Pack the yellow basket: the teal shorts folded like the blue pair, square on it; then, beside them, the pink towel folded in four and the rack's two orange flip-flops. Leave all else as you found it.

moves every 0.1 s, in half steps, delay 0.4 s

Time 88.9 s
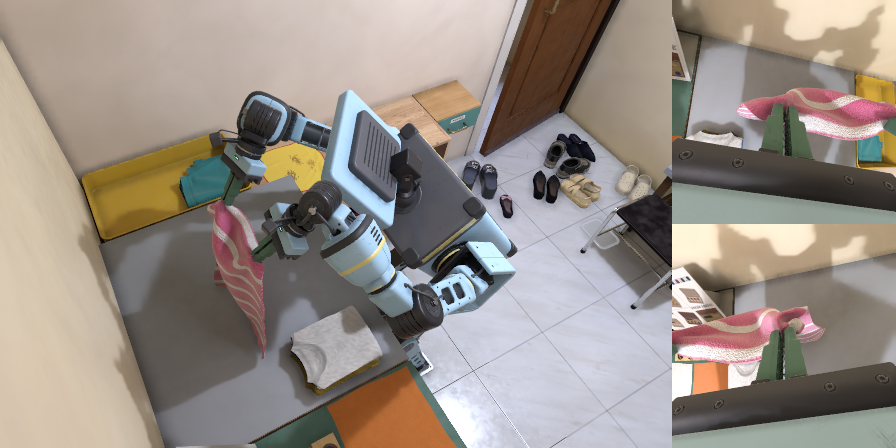C553 R443741446459577451439518577004e466751527 L465741409437577489463483591004e551745379

B481465501
B482467501
B483469501
B484472500
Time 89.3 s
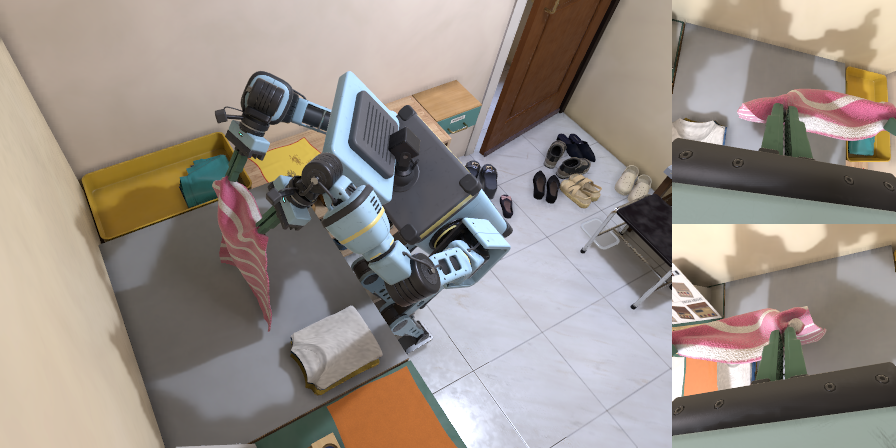C553 R443741465460577450439518577004e466751546 L465741427437577489463483591004e552745398

B486475500
B488478501
B490481501
B492485500
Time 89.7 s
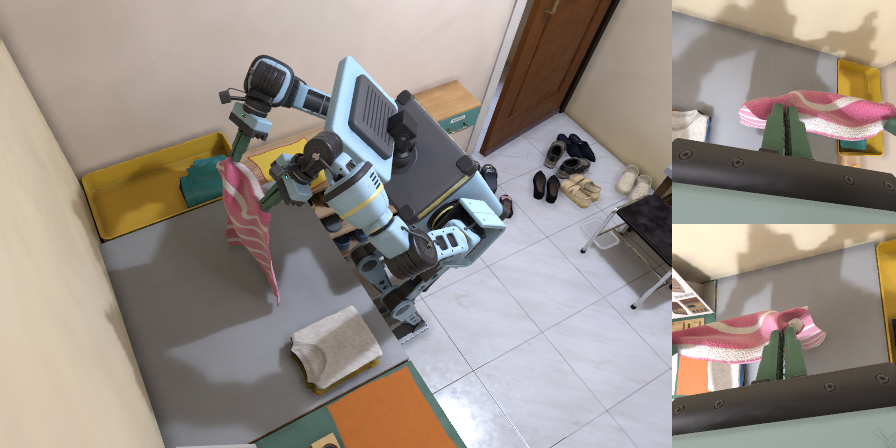C553 R443741479460577450438518577004e466751562 L465741442437577489462483591004e552745414

B494489500
B496493500
hold
hold
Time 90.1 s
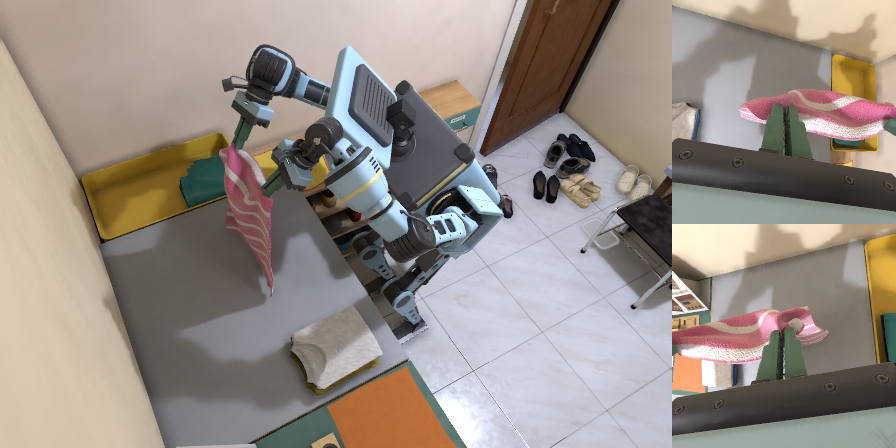C553 R443741490460577450438518577004e466751573 L465741453437577489462483591004e552745426

hold
hold
hold
hold
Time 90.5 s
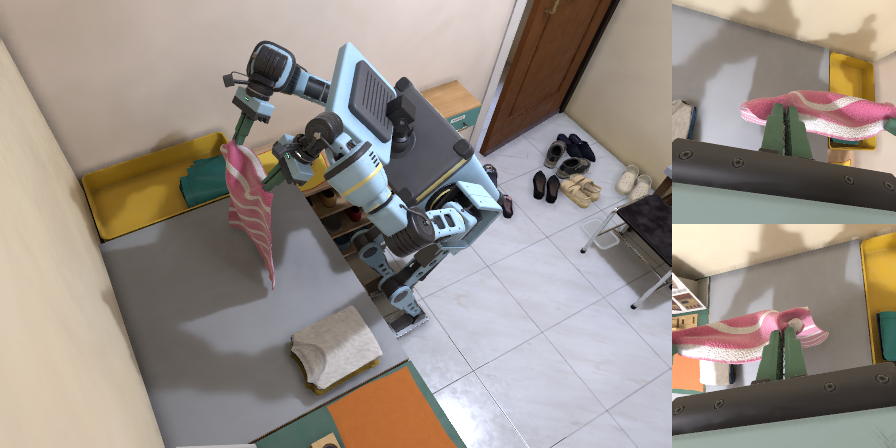C553 R443741494460577450438518577004e466751577 L465740457437577489462483591004e552745429

hold
hold
hold
hold
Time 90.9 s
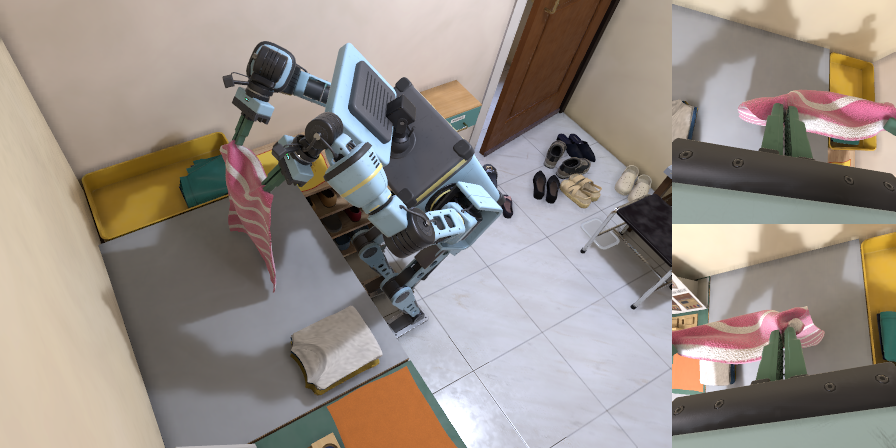C553 R443741494460577450438518577004e466751577 L465741457437577489462483591004e552745429

hold
hold
hold
hold
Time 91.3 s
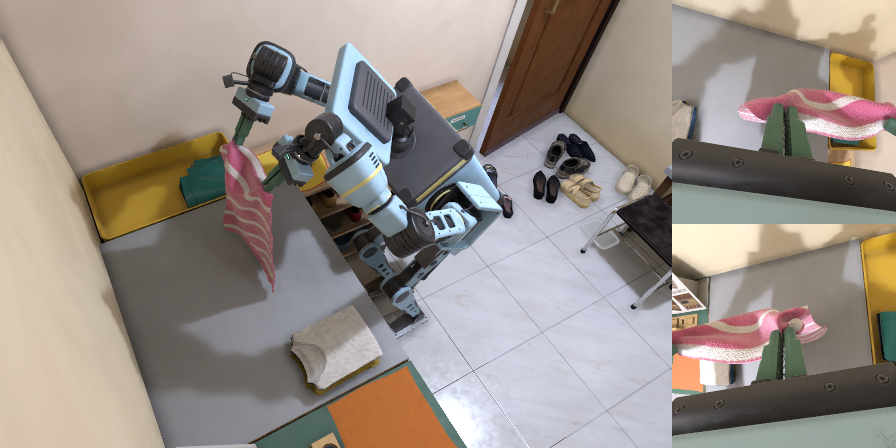C553 R443741494460577450438518577004e466751577 L465741456437577489462483591004e552745429

hold
hold
hold
hold
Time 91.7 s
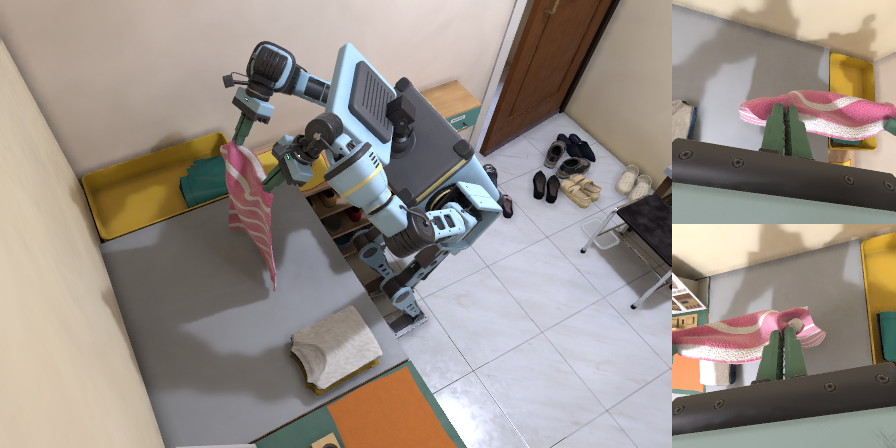C553 R443741494460577450438518577004e466751577 L465741457437577489462483591004e552745429

hold
hold
hold
hold
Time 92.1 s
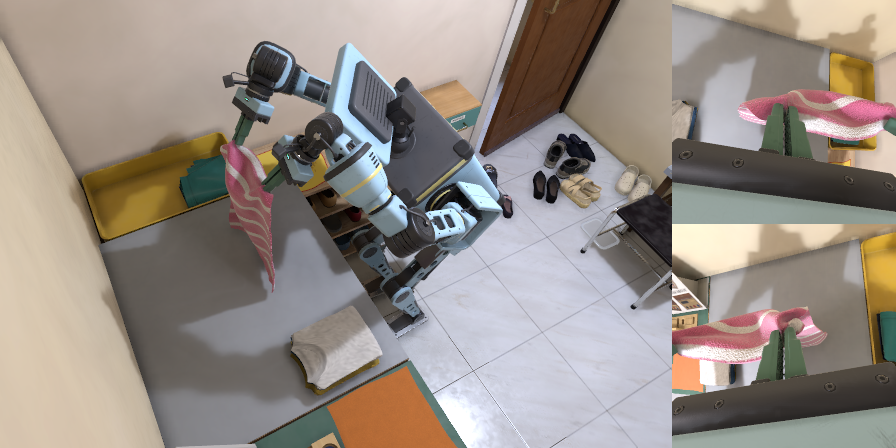C553 R443741494460577450438518577004e466751577 L465741457437577489462483591004e552745429

hold
hold
hold
hold
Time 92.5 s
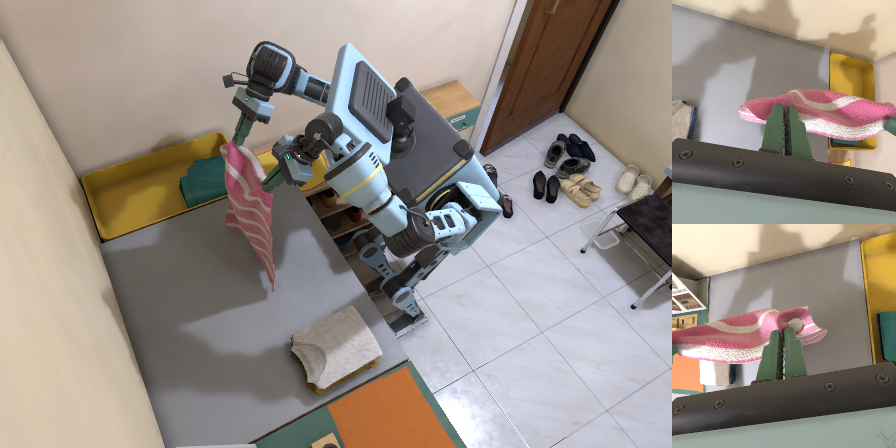C553 R443741494460577450438518577004e466751577 L465741457437577489462483591004e552745429

hold
hold
hold
hold
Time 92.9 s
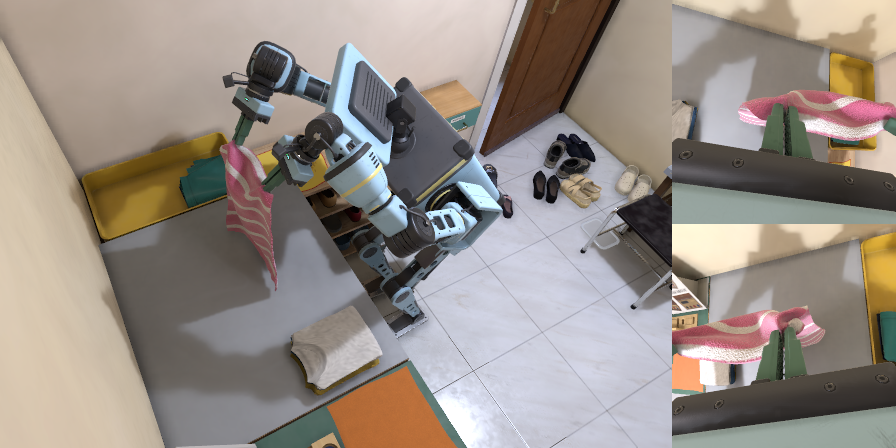C553 R443741494460577450438518577004e466751577 L465741457437577489462483591004e552745429

hold
hold
hold
R510500507 L511500505
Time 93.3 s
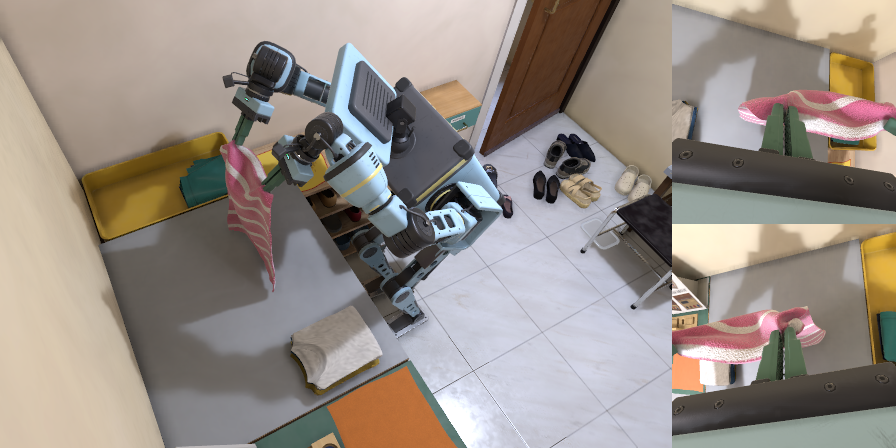C553 R443741494460577450438518577004e466751577 L465741457437577489462483591004e552745429

R520498513 L521500511
R526498515 L526498515
R526498515 L526498515502502501500
R526498515 L524498514
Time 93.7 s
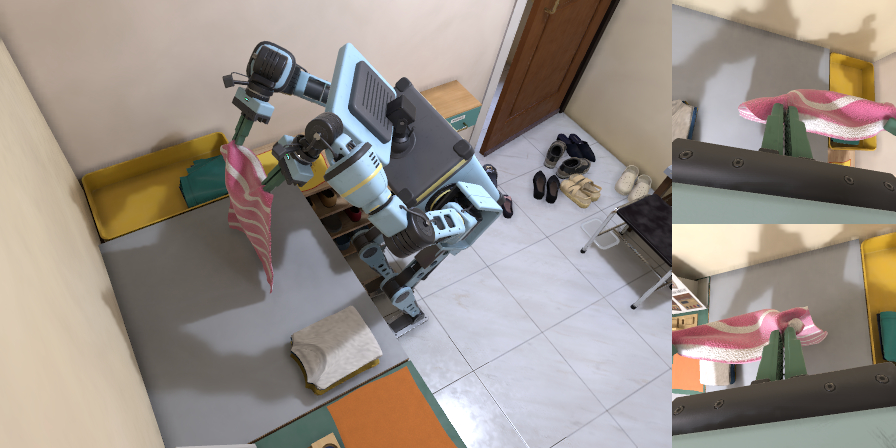C553 R444741494460577450438518577004e466751577 L466741457437577489462483591004e552745429

R526498515 L525500513
R526498515498500499500 L525498513
R524498514 L524498514500502500500
R524498514 L524498514
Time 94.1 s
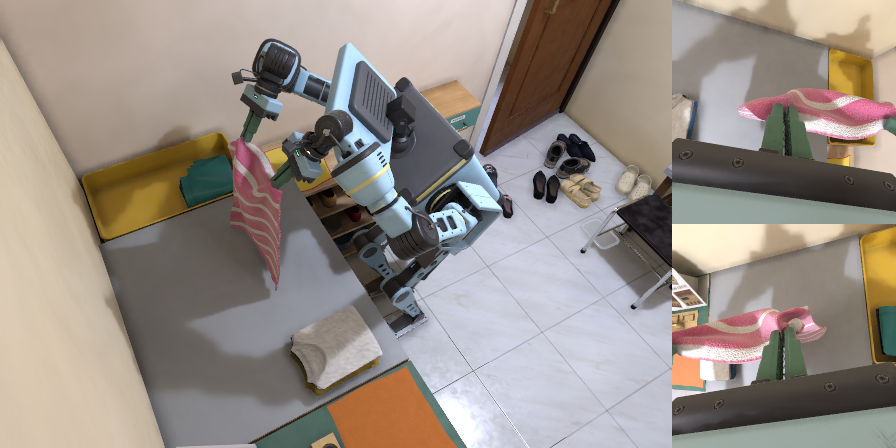C553 R449741497460577450438518577004e465751580 L471740460437577489463482591004e554744427

R524498514 L524500514502502501500
R526498515 L524500514
R526498515 L525500513
R524498514 L524498514e515492497
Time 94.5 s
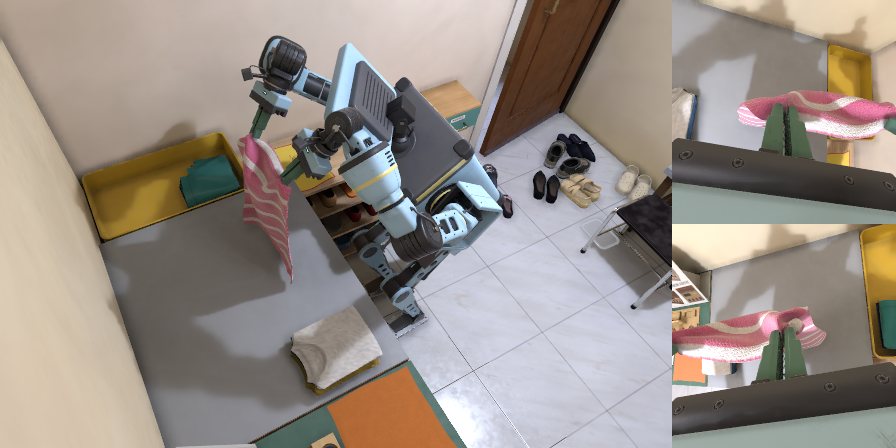C553 R455740501460576449438518577004e465751582 L477740463437577490464482591004e556744426

R522500514499500497500 L522500514
R515506510 L514504507
R505510503e499500511 L505510503
R498514499 L500512500
